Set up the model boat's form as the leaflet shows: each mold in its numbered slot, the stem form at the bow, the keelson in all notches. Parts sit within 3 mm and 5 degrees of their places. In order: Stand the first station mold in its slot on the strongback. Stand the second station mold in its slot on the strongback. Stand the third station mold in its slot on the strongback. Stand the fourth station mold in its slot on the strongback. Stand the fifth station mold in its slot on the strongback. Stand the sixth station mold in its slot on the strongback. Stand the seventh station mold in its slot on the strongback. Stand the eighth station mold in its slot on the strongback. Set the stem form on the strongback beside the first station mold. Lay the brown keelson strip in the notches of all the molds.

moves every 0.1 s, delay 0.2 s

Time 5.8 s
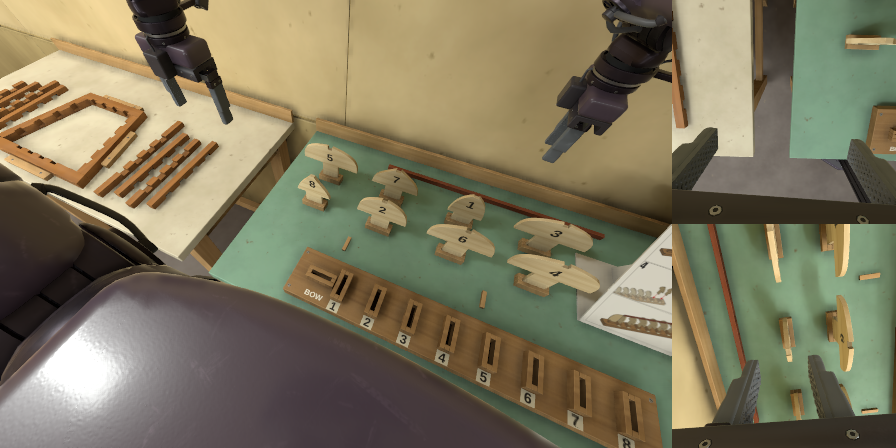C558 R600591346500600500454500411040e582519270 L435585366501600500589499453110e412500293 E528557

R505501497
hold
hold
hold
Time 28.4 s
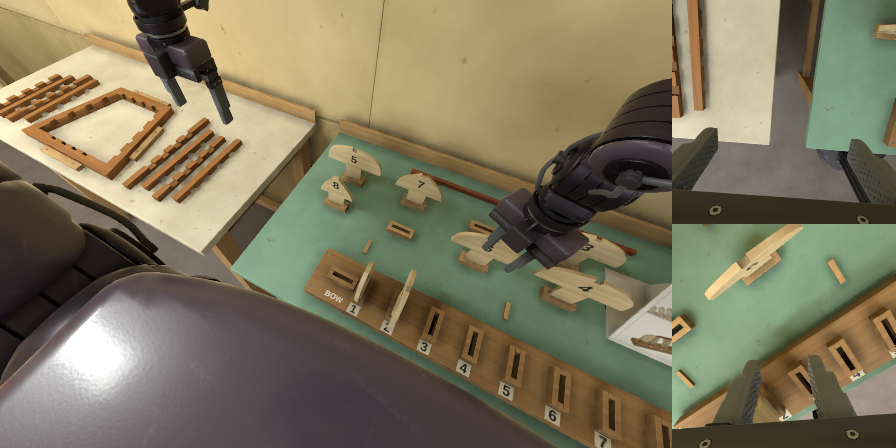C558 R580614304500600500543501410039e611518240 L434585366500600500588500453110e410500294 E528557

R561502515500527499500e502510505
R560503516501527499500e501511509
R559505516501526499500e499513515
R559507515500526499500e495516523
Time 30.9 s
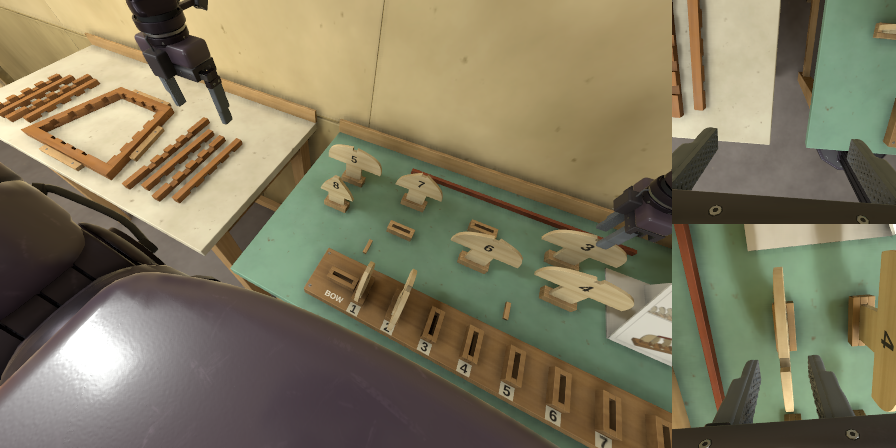C558 R645634323500600500454500411039e608545259 L434585366500600500589500453110e410500294 E528557

R499519498
R499509498
R499502497
hold
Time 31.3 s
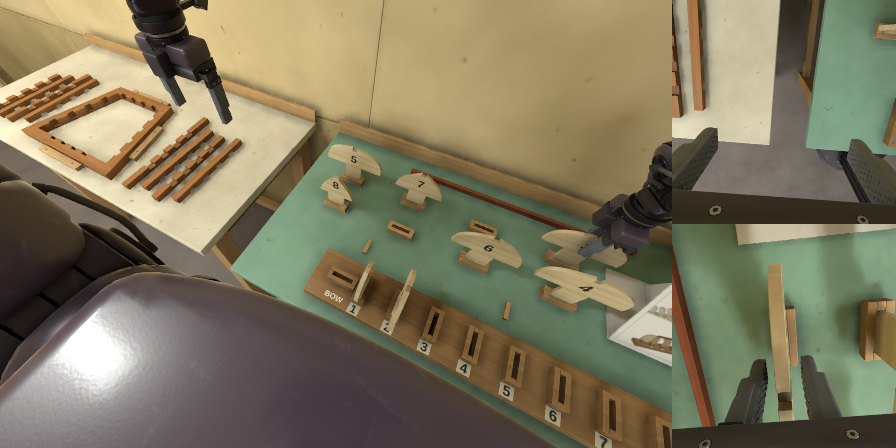C558 R644645323500600500454500411027e607551260 L434585366500600500589500453110e410500294 E528557

R500499497500500500472
R500499498
hold
hold
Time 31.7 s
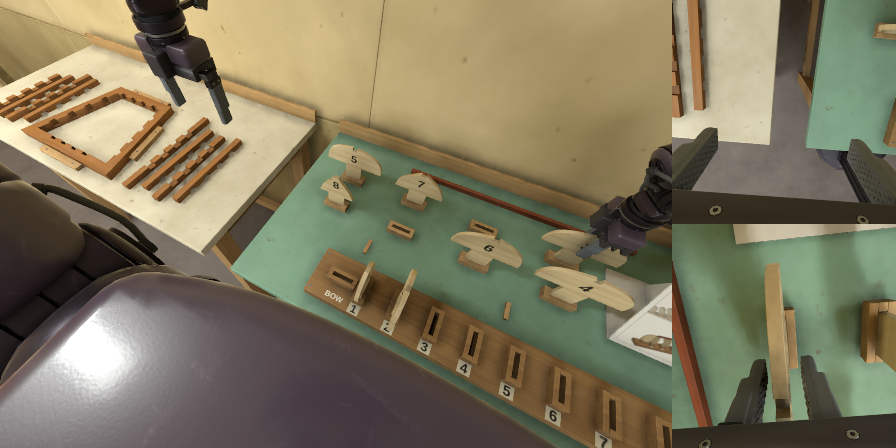C558 R645645323500600500454500411027e607551260 L434585366500600500589500453110e410500294 E528557

hold
hold
hold
hold
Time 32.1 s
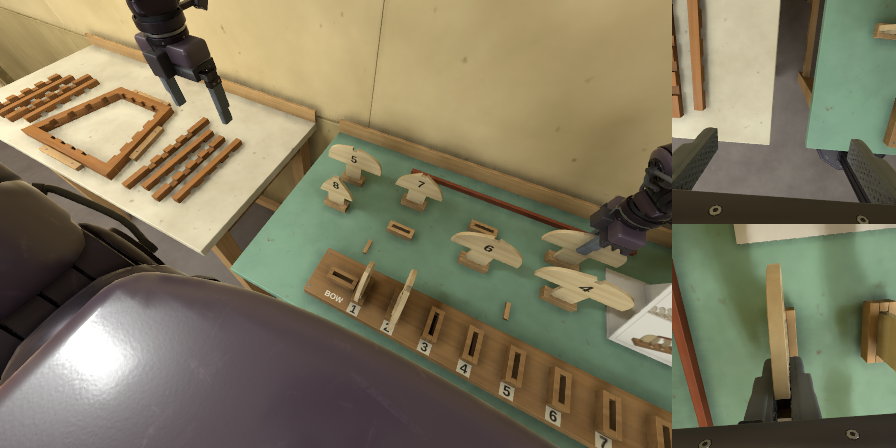C558 R645645323500600500454500411009e607551260 L434585366500600500589500453110e410500294 E528557

hold
hold
R499498497
hold
R499499497
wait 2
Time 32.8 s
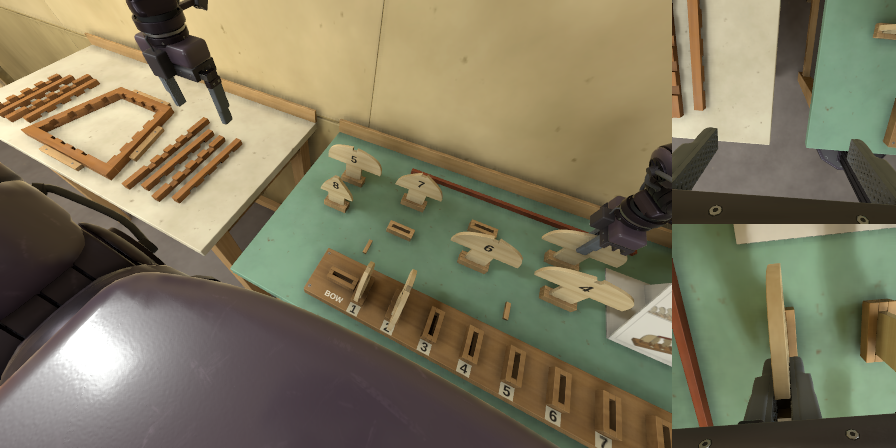C558 R644645323500600500454500411009e607550260 L434585366500600500589500453110e410500294 E528557

R499488497
R499475497
R497463496500498501500
R493455495500495501500
R484449491500487500500
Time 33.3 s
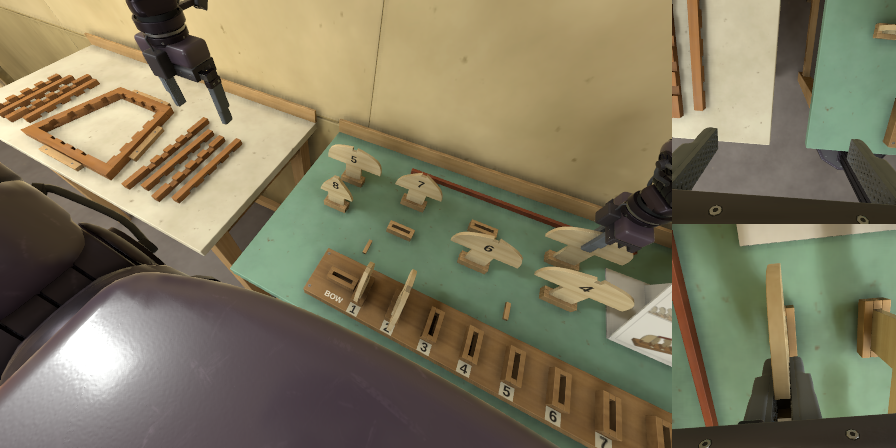C558 R644638323500600500454500411009e608544258 L434585366500600500589500453110e410500294 E528557

R474449486500480500500
R462458481499476500500
R452471477499474500500
R447484475500473501500
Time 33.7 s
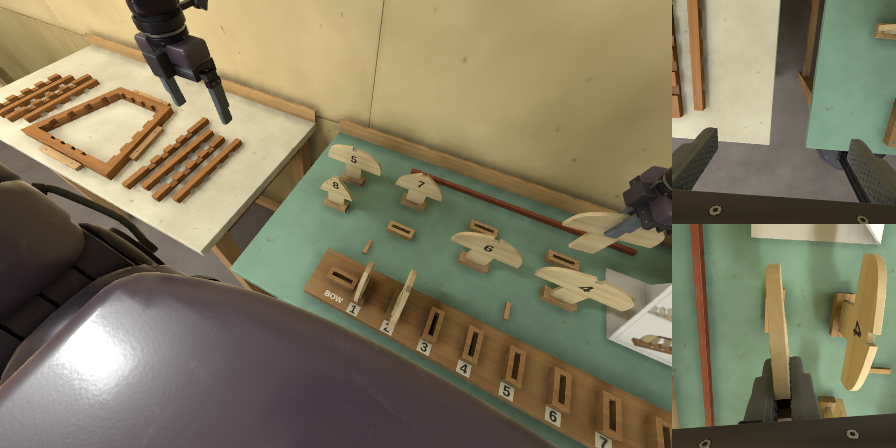C558 R633614318501600500481500402009e613528246 L434585366500600500589500453110e410500294 E528557

R445494474500473501500
R445503474499473501500
R445508474499474501500
R444511474500474500500
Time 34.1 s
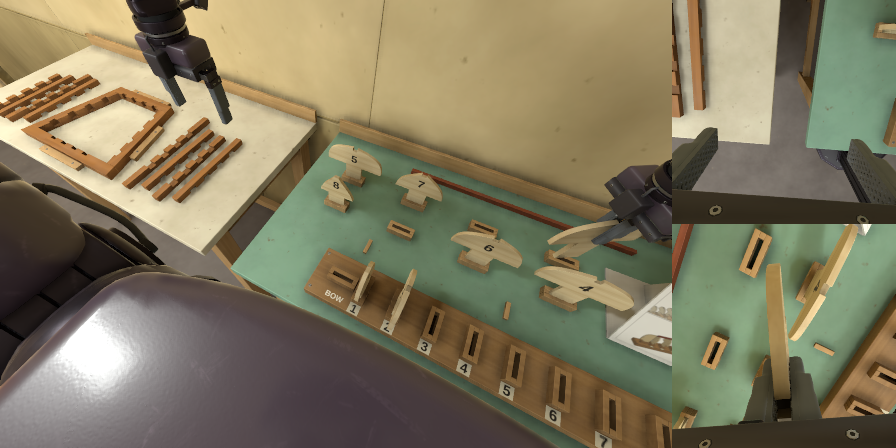C558 R612610308501600501517501401009e617523235 L434585366500600500589500453110e410500295 E528557

R444514474500473500500
R444515475499473501500e497499508
R445515474499474501500e495498512
R446515475500474501500e493499516
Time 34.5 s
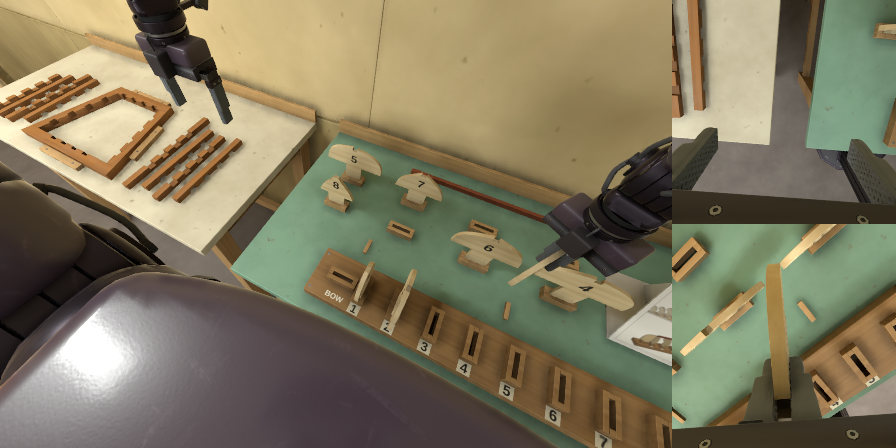C558 R585617296501600500560499420009e617523234 L434585366500600500589500453110e410500295 E528557

R447516475500475501500
R448517476500479500500
R453518478500485500500
R468517484500493501500
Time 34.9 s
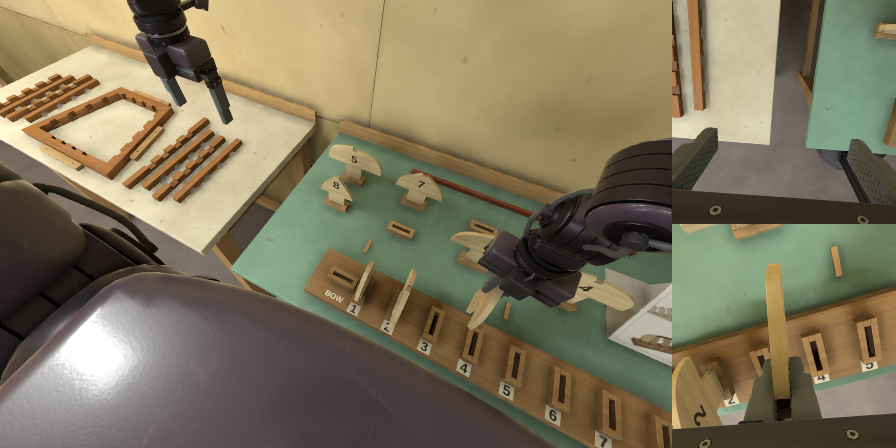C558 R561624285501600500585499447009e613523243 L434585366500600500589500453110e410500295 E528557

R484515491500498501500
R495509496
R500502498
hold
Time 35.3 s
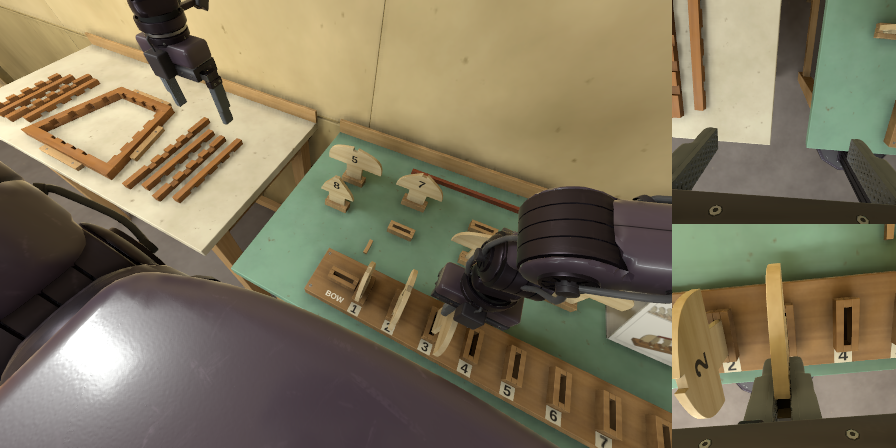C558 R552631280500600500588499453009e610526251 L435585366500600500589500453110e411500294 E528557

hold
hold
hold
R501500499
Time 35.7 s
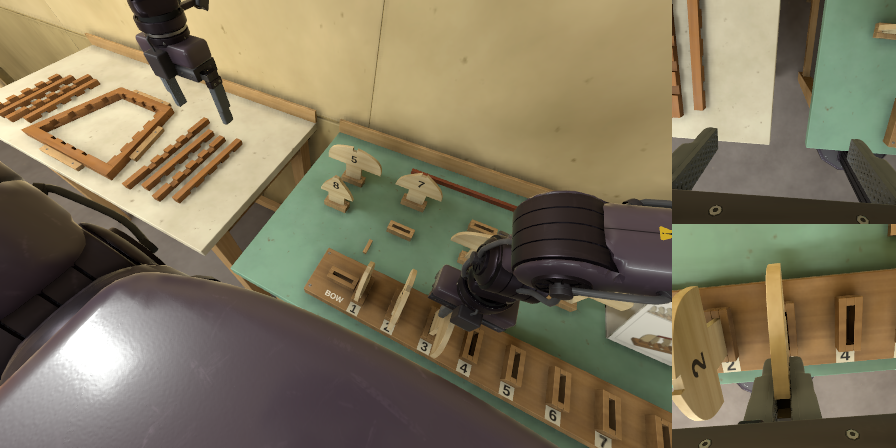C558 R552630281500600500588500453009e609526251 L434585366500600500589500453110e410500295 E528557

R502500500
hold
hold
hold
